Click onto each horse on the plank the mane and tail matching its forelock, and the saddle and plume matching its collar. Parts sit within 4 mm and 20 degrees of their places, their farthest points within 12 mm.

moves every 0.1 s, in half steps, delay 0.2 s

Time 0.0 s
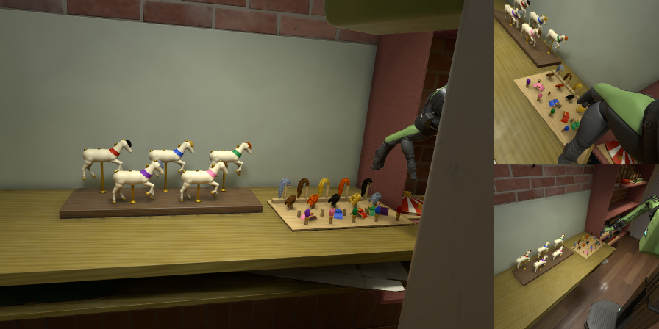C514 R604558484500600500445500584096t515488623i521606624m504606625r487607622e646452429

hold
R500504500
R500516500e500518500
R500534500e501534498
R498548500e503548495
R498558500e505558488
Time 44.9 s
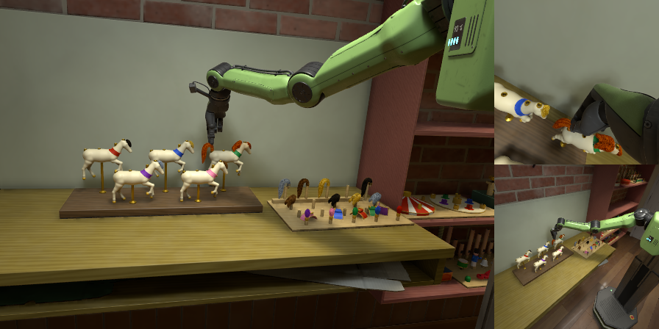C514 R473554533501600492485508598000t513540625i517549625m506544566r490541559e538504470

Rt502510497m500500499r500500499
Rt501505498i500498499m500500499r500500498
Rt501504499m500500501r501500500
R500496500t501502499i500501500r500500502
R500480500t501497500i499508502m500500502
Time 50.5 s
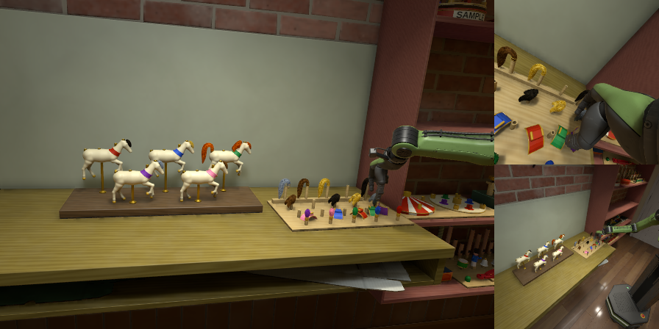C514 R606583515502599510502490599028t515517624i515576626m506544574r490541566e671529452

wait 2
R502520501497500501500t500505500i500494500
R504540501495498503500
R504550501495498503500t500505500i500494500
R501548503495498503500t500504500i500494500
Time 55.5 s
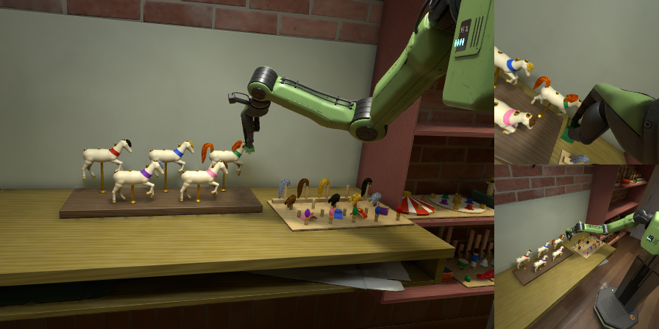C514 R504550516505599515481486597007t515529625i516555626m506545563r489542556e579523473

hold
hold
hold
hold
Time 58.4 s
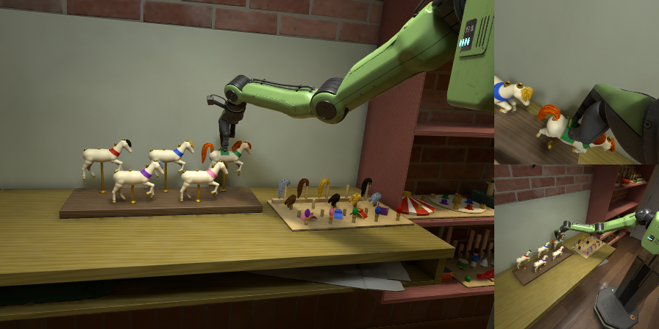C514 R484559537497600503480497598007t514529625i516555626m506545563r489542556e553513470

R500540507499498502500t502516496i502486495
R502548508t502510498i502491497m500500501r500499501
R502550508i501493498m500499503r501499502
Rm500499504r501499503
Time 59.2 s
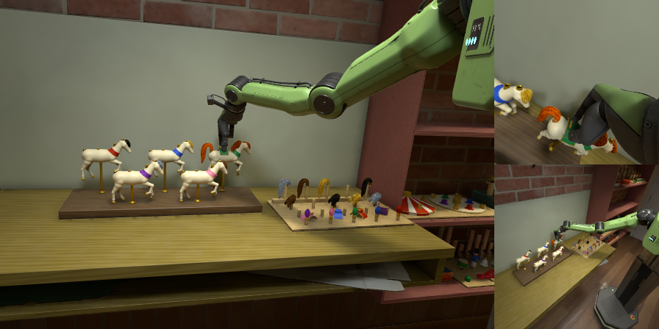C514 R482559537495600503479496598008t512526625i516553626m506544567r490542559e550510470

R512524501501502496500
R512506496501504496500
R511502498
hold
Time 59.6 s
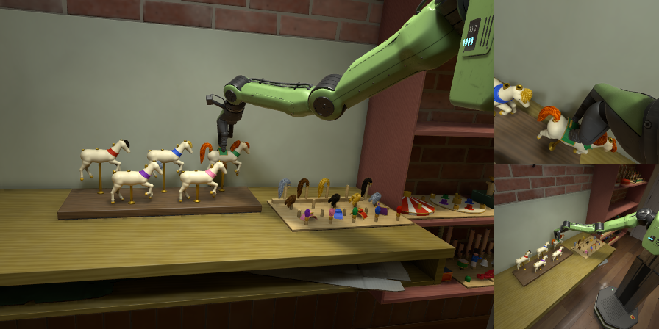C514 R482559537496600503479496598007t513527625i516554626m506544568r490541560e550511470

Rt502512497i501491496r500500501
Rt502512497i502489496r500501500
Rt501512497i502487495m500500499r500500499
Rt501509498i502491497r500500499
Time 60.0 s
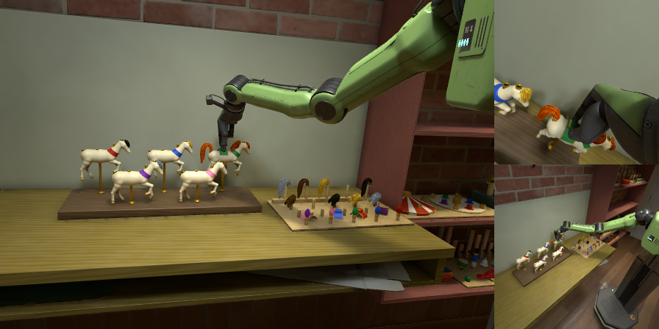C514 R483559536497600503480496598006t514528625i516555626m506544568r490541560e552513470

Rt500503499i500498499m500500499
Rt500499500i500501500m500500501r500500501
Rt500498500i499503500m500500501
Rt500497500i499504500
Rt500496500i499506500
Rt500488500i499517500m500500502r500499503
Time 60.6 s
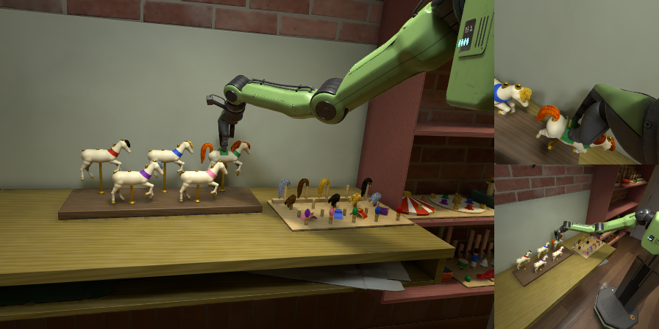C514 R483559536497600503480496598009t514527625i516556626m506544568r490541560e553513470

Rt500484500i499517500m500499504r500499504
Rt500485499r500499504
Rt500497500m500499503r500500503
Rt500506500i500501500m500500502
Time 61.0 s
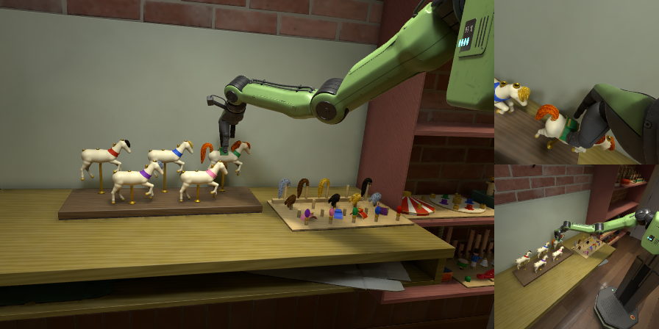C514 R484560537497600503480496598026t515517625i515570626m506544570r490541563e553513470

Rt500508500m500500502r500500501
R500496500
R500482500
R500464500501502498500
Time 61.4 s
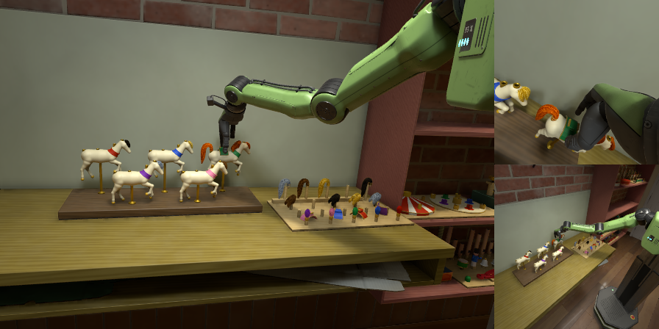C514 R484560537497600503480496598028t515516624i515575626m506543573r490540566e553513470

R500448500t500501500
R501442498501502498500
R501450498
R500464500501500498500
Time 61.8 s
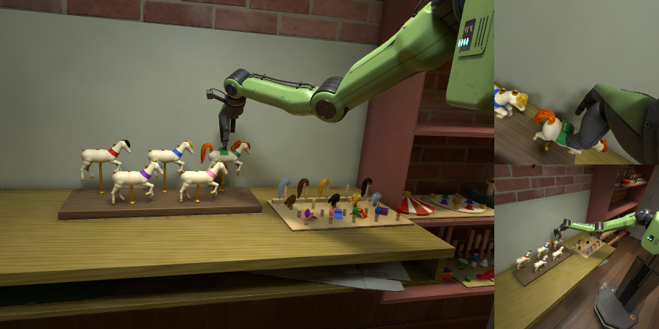C514 R483555537498600504481496598026t515518624i515575626m506543574r490540566e553512471

R500482500
hold
hold
hold
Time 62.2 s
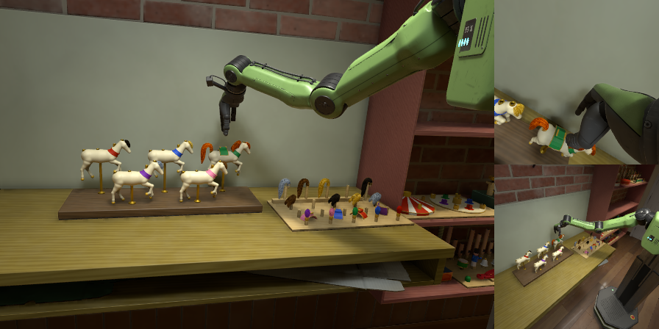C514 R484545537499600505481495598026t515519624i515575626m506543574r490540566e553510473

hold
B499500500
B492500501
B481500502
R504496498 B467500504
B456500505
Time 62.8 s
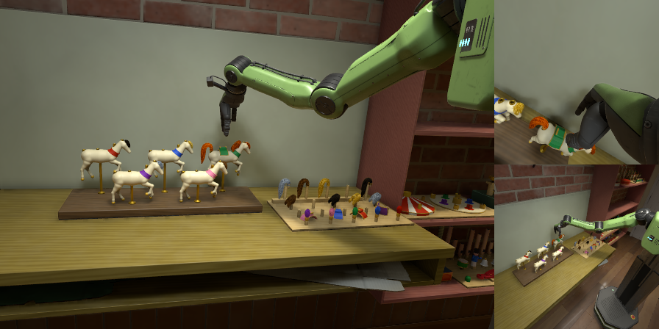C514 R484546536499600505481495598026t515519624i515575626m506543574r490540566e554510472

B446500506
B439500507
B435499508
B434499509
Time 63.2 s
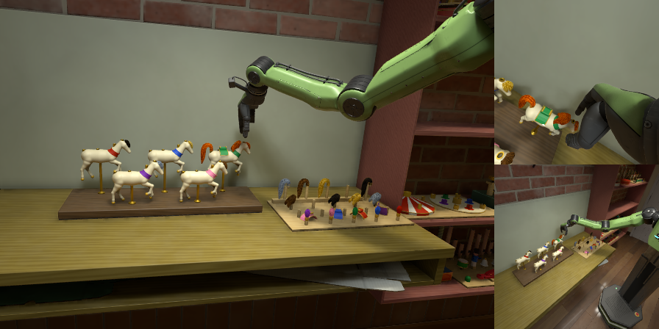C514 R502545532499600505480495598026t515519624i515575626m506543574r490540566e569510469

B436499507
B441500505
B448500505
B458500505
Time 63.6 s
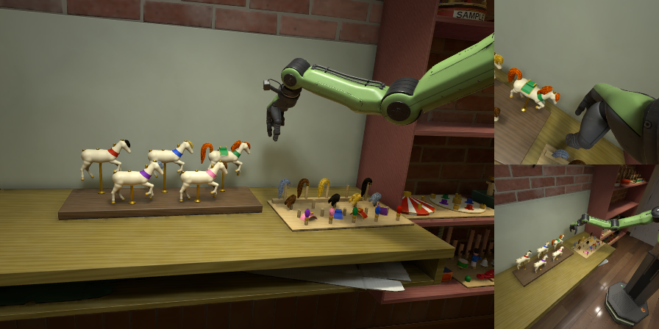C514 R525545525498600505477495597026t515519624i515575626m506543574r490540566e593510465

B470500505
B483500502
hold
hold
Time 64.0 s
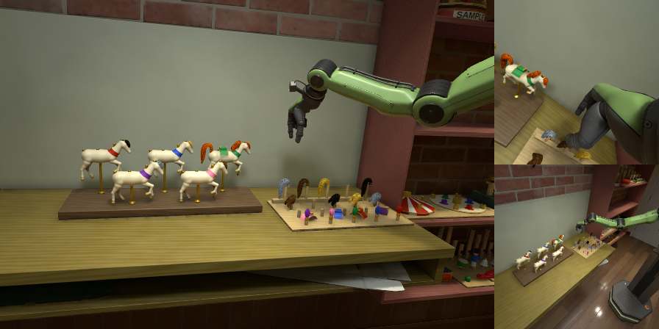C514 R540545522498600505476495597026t515519624i515575626m506543574r490540566e610510462

hold
hold
hold
R519510489501502498500
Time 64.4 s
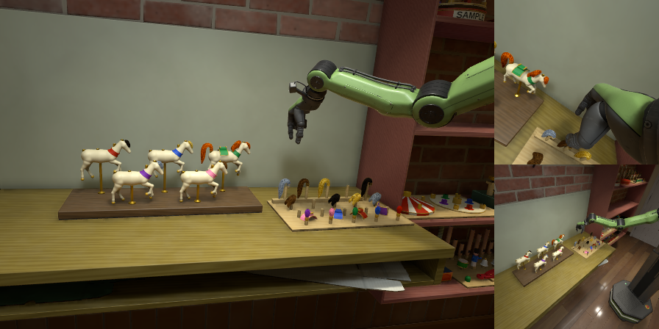C514 R539545522499600504476495597026t515519624i515575626m506543574r490540566e612510462

R533526477502504494500
R551544466505504494500
R565554459508504493500
R574560454509502495500
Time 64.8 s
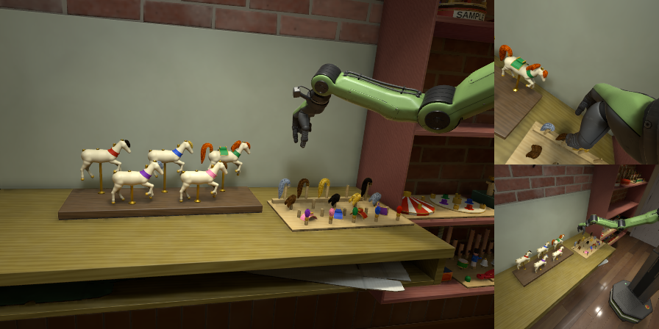C514 R544549519501600506478495597026t515519624i515575626m506543574r490540566e615513462

R575558452510500497500
R572560452507498501500
R572560452504496501500
R572562452503496502500
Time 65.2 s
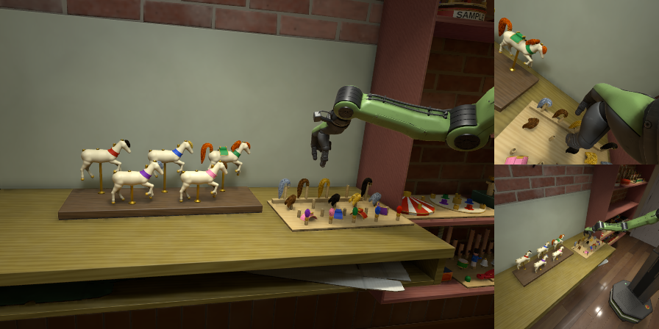C514 R560561510503599513479488597026t515519624i515575626m506543574r490540566e633523462

R575562452500496503500
R573560455498498503500
R569556457495500504500
R551544466495500504500
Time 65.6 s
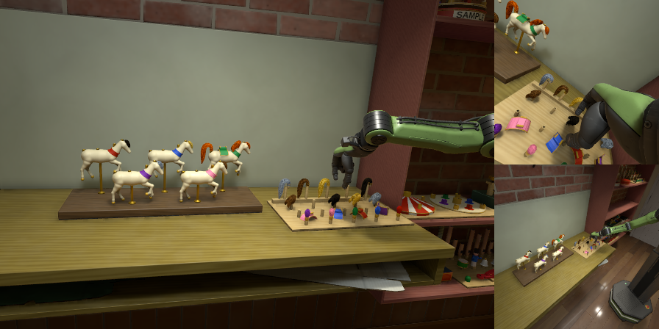C514 R575573500501599515476486596026t515519624i515575626m506543574r490540566e653526463

R533530477496500502500
R515516487
R506508492
R502504497
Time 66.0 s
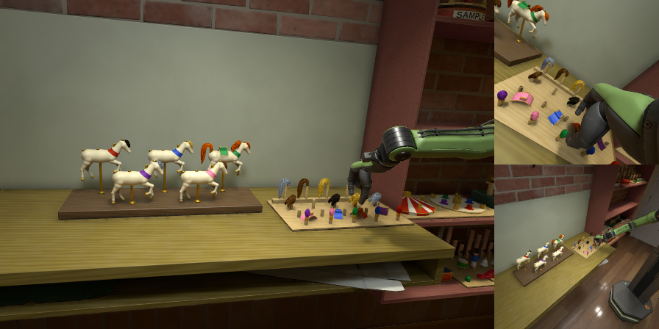C514 R585581494499599512476488596026t515519624i515575626m506543574r490540566e666525462

hold
hold
R500500497500500500500
hold
R500500500
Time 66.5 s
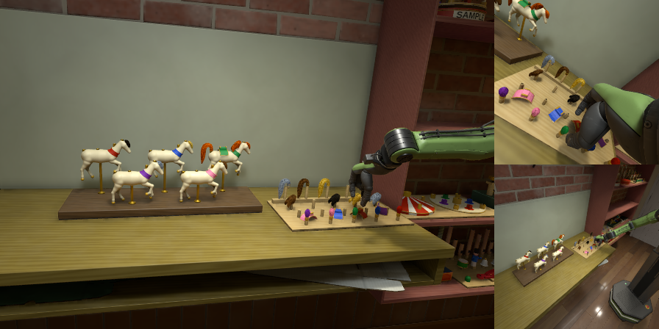C514 R586582494499599512476488596026t515519624i515575626m506543574r490540566e666526462

R500504500t500504500i500494500
R499520502497500500500
R499538502494500501500t500504500i500494500
R500548503493500499500t500504500i500493500
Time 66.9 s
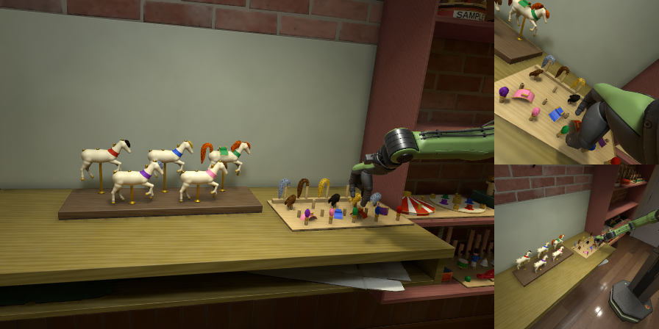C514 R586582494499599511476489597024t515519624i515574626m506543574r490540566e666526462

R500550503493498499500t500504500i500493500
R499538502494498501500t500504500i500493500
R499524502t500504500i501493500
R500510500t500504500i501493500
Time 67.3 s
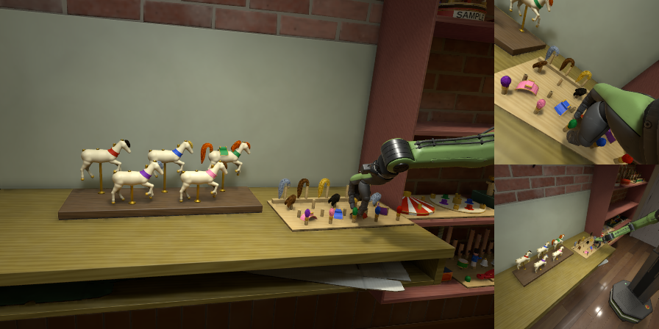C514 R586592494499600507476493597015t515524624i515565626m507543574r490540566e665529459

R500502500500500500500t500504500i501493500
Rt500505500i501493500
R500500500t500505500i500498499
Rt500505500i500499499
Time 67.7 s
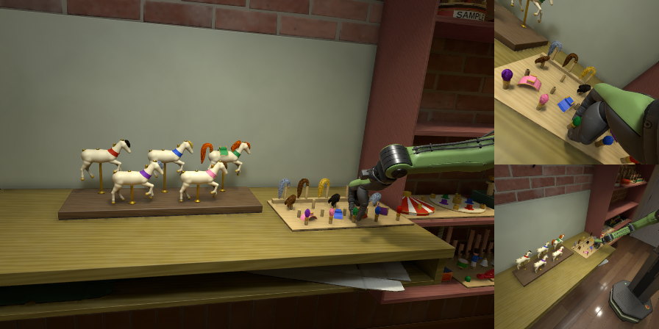C514 R586595494499600505476495597007t515529624i516558626m507543574r490540566e665530457

Rt500505500i500499499
R501500498t500504499i501492498
R501492498t501508497i502487496m500500498r500500498
R501484498503500500500t501512496i503484495m500500497r500500497
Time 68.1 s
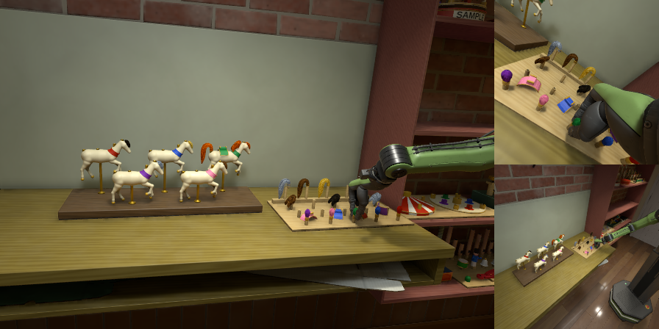C514 R585595494499600505476495597002t515532625i516555626m506543574r490540566e665530457

R500472500t501514495m500500497
R498464499506502499500i502488496m500500497r500500497
R492444501508502499500t501510497i500493497m500500497r500500497
R484428505510502497500t503508498i500494498m500500497
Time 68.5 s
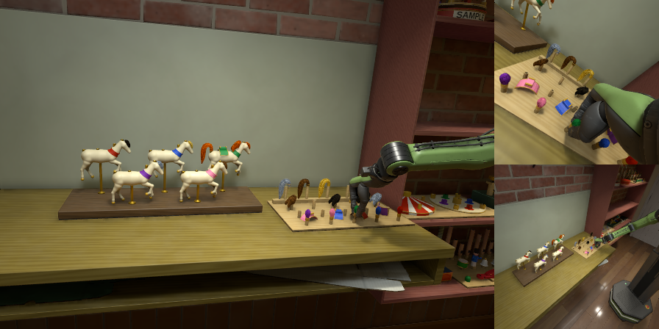C514 R586592494499600507476493597001t514531625i518551626m507543571r490540563e665529459

R470418512511504496500m500500497r500500497
R457416520509504495500t504510498m500500497r500501498
R449416524508506493500t504511497m500501498r500501498
R446416527505508494500t503512497m500501498
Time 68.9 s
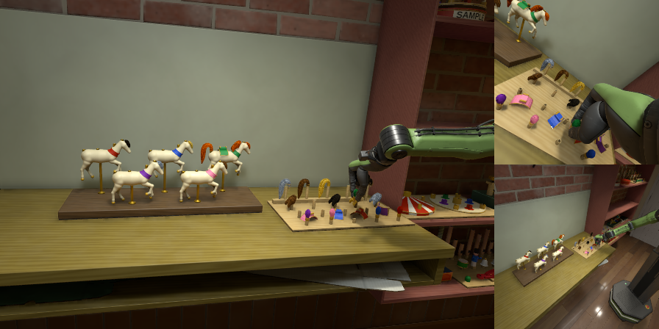C514 R582578496500599513477487597002t514530625i517551625m507543568r490540560e663526463

R448414528502508497500r500501499
R451414528501508498500t501509498i500495499
R454418527500508500500m500500501
R455422526499508502500r500500501
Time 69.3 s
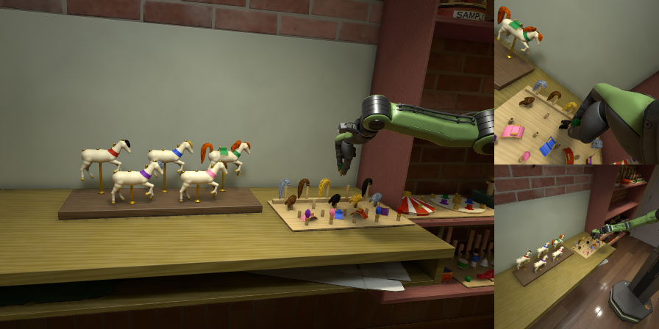C514 R571560501505598517482484597003t516531625i517552626m507544565r490542558e648524464

R464438520498506503500
R475456516
R488478509
R498492503500500500500
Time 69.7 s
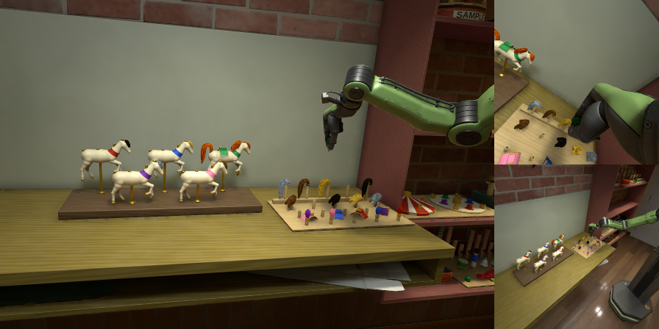C514 R562544506505599515487486598002t516532624i516554626m507544566r490542558e635520465

hold
hold
B501500500
B507500498
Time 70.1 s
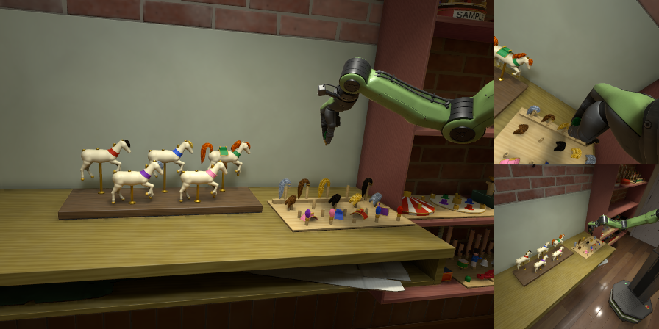C514 R561542507505599514487486598002t516532624i516554626m507544566r490542559e632519466

B518500495
B531500491
B543499487
B553499484
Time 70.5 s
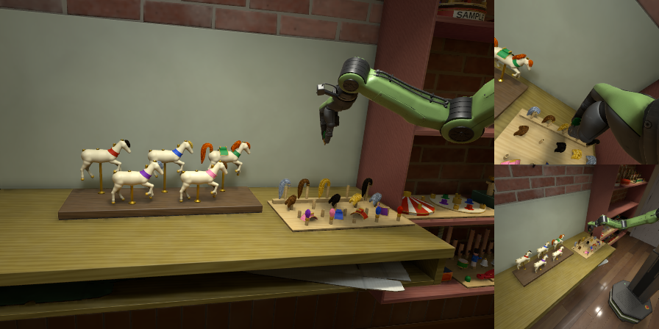C514 R560541508504599515488486598002t516532624i516554626m507544566r490542559e630519466

B561499483
B565499482
B566499481
B564499481
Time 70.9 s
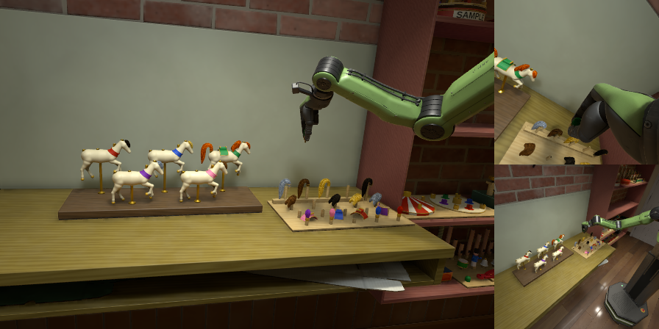C514 R544542515505599514492486599002t516532624i516554626m507544566r490542559e614519470

B560499483
B552499485
Rt499507498i501493498m500500501r500500501 B543499488
B531500491
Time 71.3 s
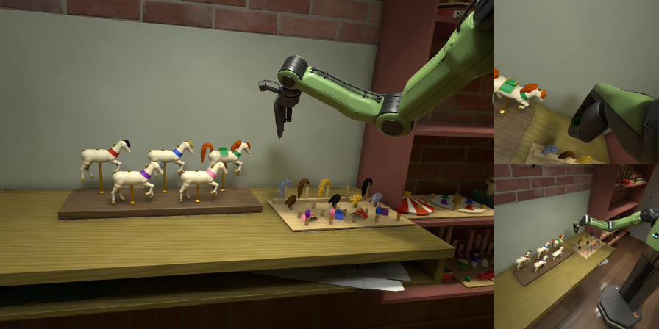C514 R526542525506599514497486599002t516532624i516554626m507544566r490542559e593519476

B519500496
hold
hold
hold
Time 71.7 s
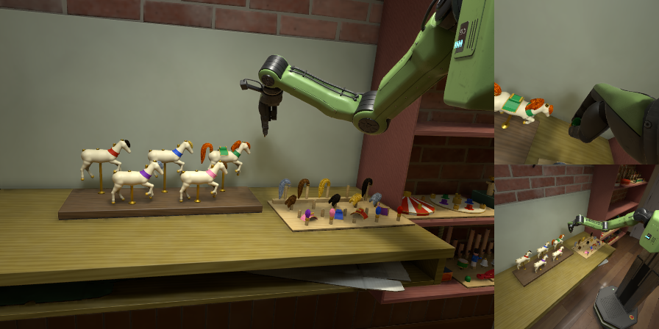C514 R516542530507599514500486599002t515532624i516554626m506544567r490542560e582519480

hold
hold
R483500509497500501500
R470498519492500502500
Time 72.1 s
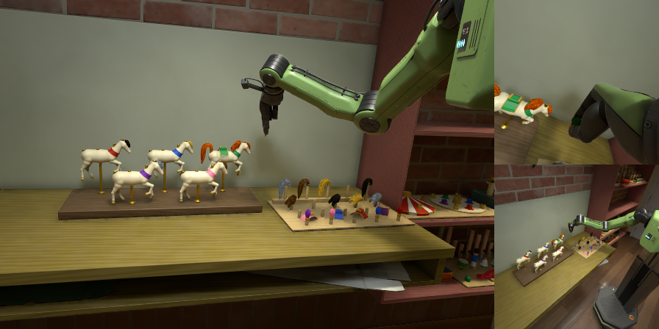C514 R517541530506599514500486599002t515532624i516554626m506544567r490542560e582519480

R452496530488500505500t502506499
R442498536486500508500
R441502537486500508500t502507498i502492497
R451506532489498507500t501509497i501491497m500500499r500500499
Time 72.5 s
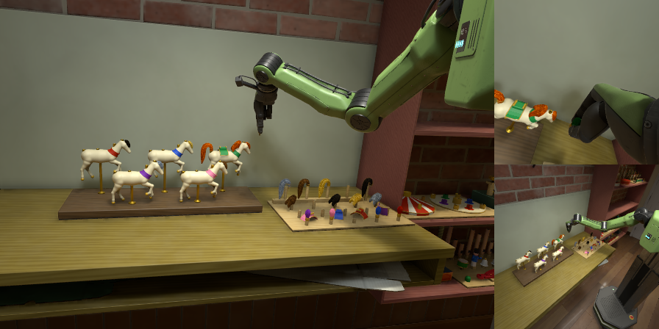C514 R511541534505600509500491600002t515532624i516554626m506544567r490542560e575517479

R470514519t501510497i502490497r500500498
R488522509498498503500t501511497i502489497m500500498
R497524501t501509498i502489497m500501498r500501498
R500522500t500506499i500493498m500500499r500500499
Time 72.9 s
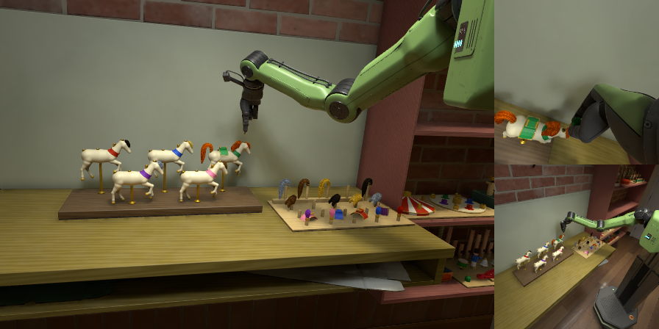C514 R501542539501600501500499600002t516532624i516554626m506544566r490542559e563512478

R500518500m500500501r500500501
R500516500t501508498
R500514500
R500512500
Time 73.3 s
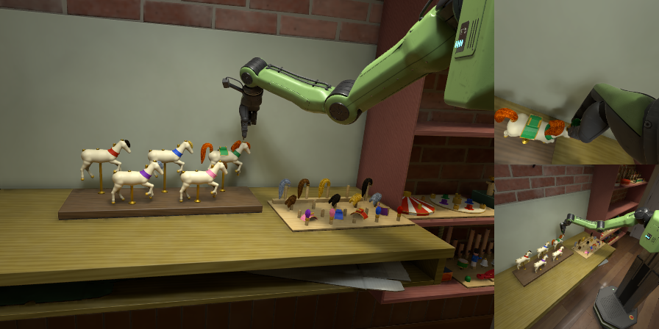C514 R500548540500600500499500600003t515531625i516553626m507544565r490542557e563513477

R501512498500498500500
R499514497t501509498m500500501r500499501
R498510499t501508498
R498504499t502509498i501492498
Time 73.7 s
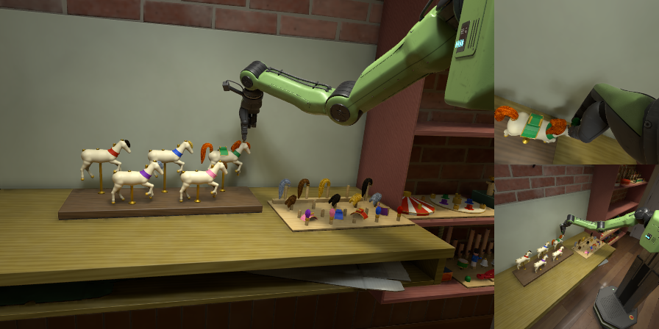C514 R500550540499600500499500600003t515531625i516553626m506545566r490542558e564514477

Rt502510497i501491497m500500499r500501499
Rt503511497i502489497m500500498r500501498
Rt502508498i502491498
Rt501502499i501497499m500500501r500499500
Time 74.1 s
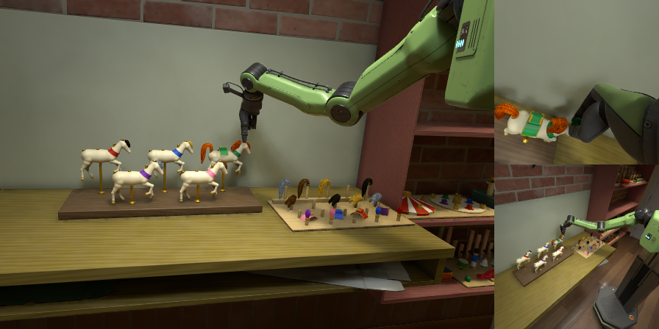C514 R500551540499600500498500600002t514532624i516554626m506545567r490541559e564514476

Rt500499500i500501500r500499502
Rt500498500i499502500
Rt500497500i499503500r500500501
Rt500495500i499504500
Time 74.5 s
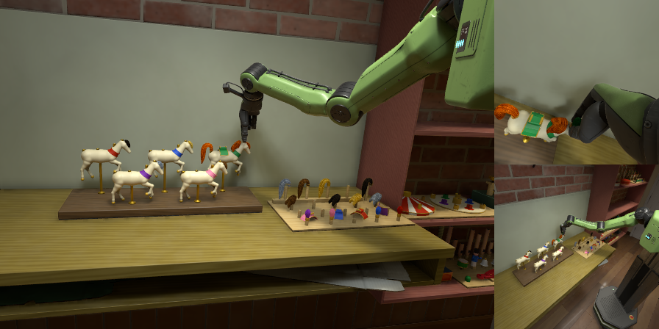C514 R500551540499600500498500600003t514532624i517555626m506544566r490542558e564514476

Rt501494500i499511499m500500502r500499503
Rt501497500i499509499m500501503r500499505
Rt501502500i500506499m500501503r500499505
Ri500501500m500500502
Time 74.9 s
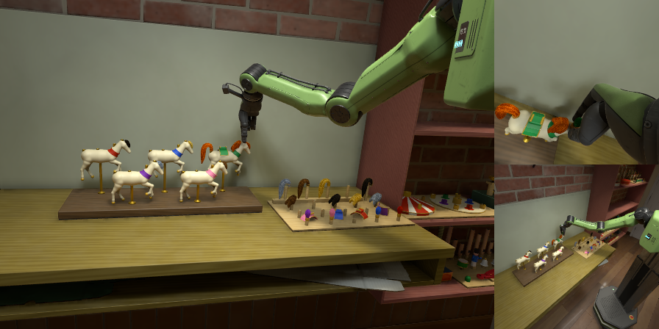C514 R500551540499600500498500600011t514527624i516560626m507545567r490541560e564515476

R500494500m500500502r500500502
R501464498501502498500
R501436494m500500502
R501448494
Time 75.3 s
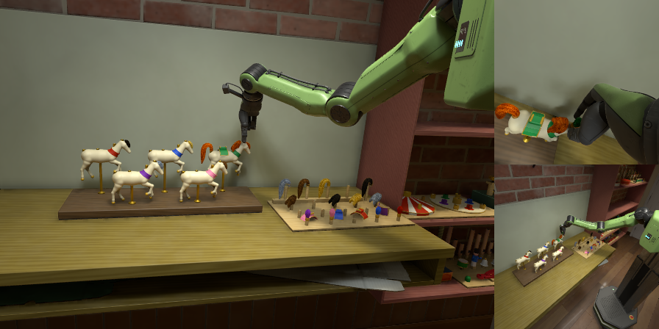C514 R500551540500600500498500600012t515528624i515565626m507545570r490540565e564515476

R499478497
Rm500499501
hold
Rm500499501
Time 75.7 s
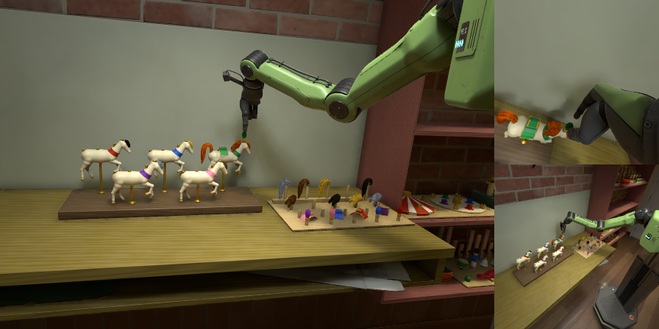C514 R500542539500600501499499600012t515529624i515565626m507545572r490540566e563512478

Rm500499501
Rt500505500i500495500
hold
Ri501494500
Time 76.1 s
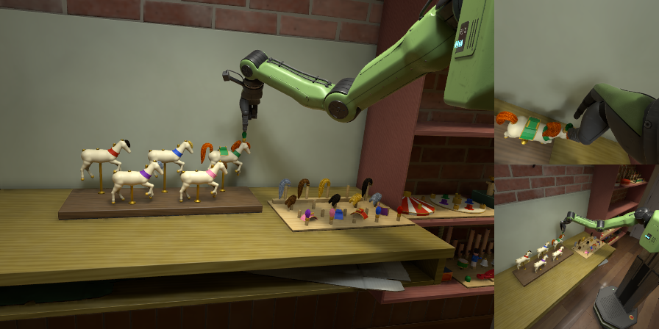C514 R500542540500600500499500600011t515529624i515565626m507544573r490540566e563512478

Rt500504500i501494500
Rt500504500i501494500
R501500498i500494500
Rt499504500i500494500
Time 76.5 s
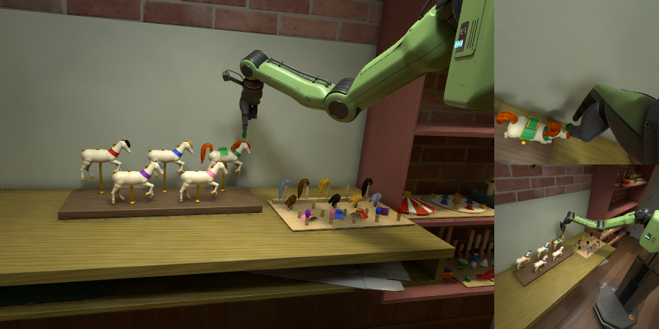C514 R500542540500600500499500600002t515534624i516559626m507543574r490540566e563512478

Rt499504500
R500504500t500504500
R503510499t500505500
R503518499t501505499i501496499
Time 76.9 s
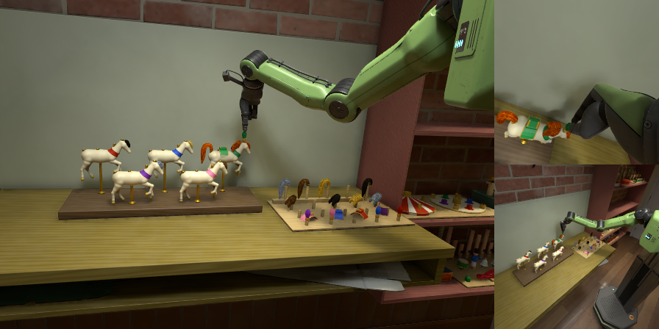C514 R500542539500600500499500600000t515538624i516553626m507543574r490540566e563512478

R502524504t501508497i502492497m500500498r500500498
R501532505t501508497i502491497m500500497r500500497
R501540505498500499500m500500497
R500542504m500500497r500500497
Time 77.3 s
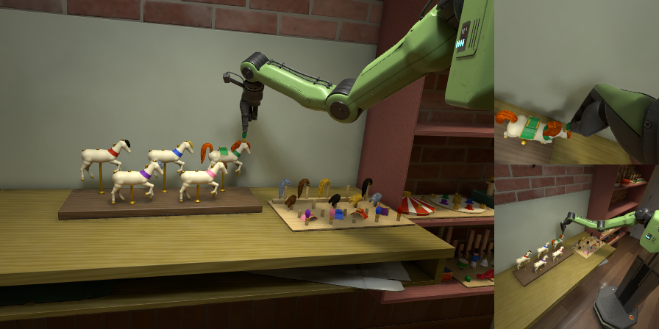C514 R500543540499600501499499600000t515539625i517550625m507543573r490540565e564513478

Rr500501498
R501540503
hold
hold
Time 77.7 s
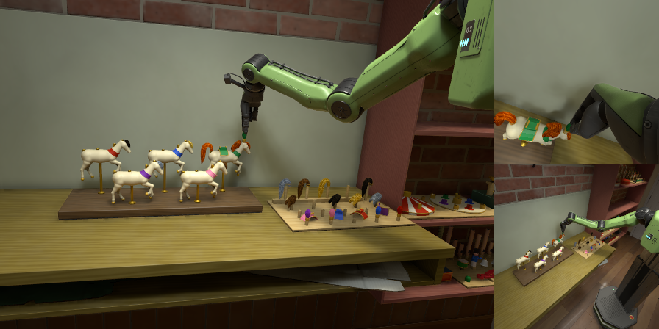C514 R500544540498600502499498600000t513537625i518547624m507543569r490541561e563513478

R502516497
R501494494
R500492496t502511497i500493497m500500499r500500499
hold
R503494495500500500500t503507498i500498499m500500501r500500501
